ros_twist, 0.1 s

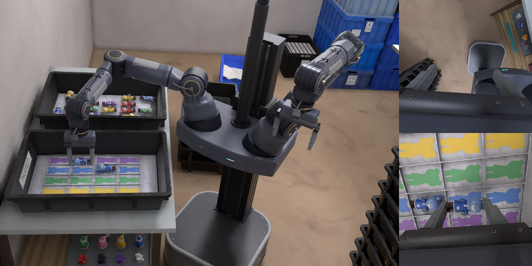R 507 -427 60, 12 9 -99, 59 -80 0, 70. L 300 300 375, 0 0 -100, 0 -100 0, 110. Base. Camera 1458 531 1184, -73 -35 -59, -50 86 9

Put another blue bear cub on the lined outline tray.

right_twist: {linear: {x: -0.001, y: -0.002, z: -0.012}, angular: {x: 0.00, y: 0.00, z: 0.00}}
right_gripper: {position: 0.062}
left_twist: {linear: {x: 0.000, y: 0.000, z: 0.000}, angular: {x: 0.00, y: 0.00, z: 0.00}}
left_gripper: {position: 0.110}
cmd_vel: {linear: {x: 0.000, y: 0.000}, angular: {z: 0.00}}
